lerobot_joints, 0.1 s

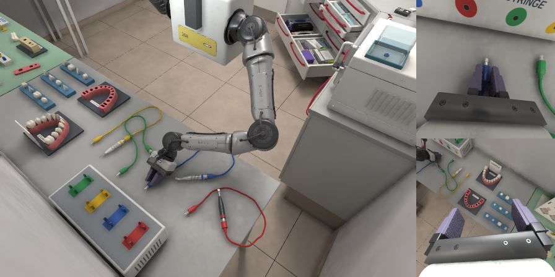R joints 55 117 -33 112 -43 63 -44, 348 -502 1294, 63 41 -67, 67 -72 19, 94. L joints 52 42 -83 102 6 -61 -99, 585 191 822, 78 -1 -62, -1 -100 0, 16. Torso joints 336. Base. Camera 828 646 1688, -49 -38 -79, -63 78 1
{"right_j1.pos": 54.5, "right_j2.pos": 117.0, "right_j3.pos": -32.5, "right_j4.pos": 111.5, "right_j5.pos": -43.5, "right_j6.pos": 63.2, "right_j7.pos": -43.5, "right_grip.pos": 100, "left_j1.pos": 51.8, "left_j2.pos": 41.5, "left_j3.pos": -82.5, "left_j4.pos": 102.3, "left_j5.pos": 6.0, "left_j6.pos": -60.7, "left_j7.pos": -98.7, "left_grip.pos": 17, "t1.pos": 335.6, "forward.pos": 0.0, "left.pos": 0.0, "turn_left.pos": 0.0}

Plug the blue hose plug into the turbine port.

{"right_j1.pos": 54.5, "right_j2.pos": 116.9, "right_j3.pos": -32.6, "right_j4.pos": 111.7, "right_j5.pos": -43.5, "right_j6.pos": 63.1, "right_j7.pos": -43.4, "right_grip.pos": 100, "left_j1.pos": 53.3, "left_j2.pos": 43.2, "left_j3.pos": -82.1, "left_j4.pos": 103.3, "left_j5.pos": 8.3, "left_j6.pos": -60.3, "left_j7.pos": -100.1, "left_grip.pos": 0, "t1.pos": 335.8, "forward.pos": -0.1, "left.pos": -0.1, "turn_left.pos": 0.0}
